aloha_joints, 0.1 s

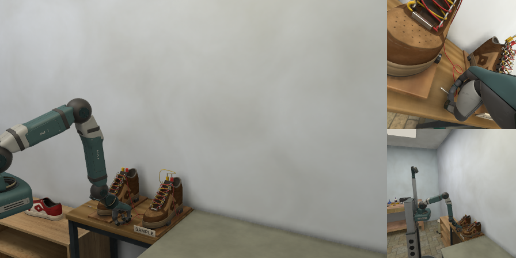R joints 9 63 112 -32 0, 556 -64 -4, 0 0 -100, 99 -16 0, 0, tips 18 39 106, 19 52 108, 7 44 65. Torso joints 750. Camera -510 -1370 876, 74 62 -25, 64 -77 0
[0.159, 1.098, 1.959, -0.562, -0.001, 0.00, 0.018, 0.039, 0.106, 0.019, 0.052, 0.108, 0.007, 0.044, 0.065, 0.750]

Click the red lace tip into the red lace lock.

[0.159, 1.072, 1.976, -0.553, -0.001, 0.00, 0.018, 0.043, 0.104, 0.020, 0.048, 0.106, 0.006, 0.044, 0.066, 0.750]
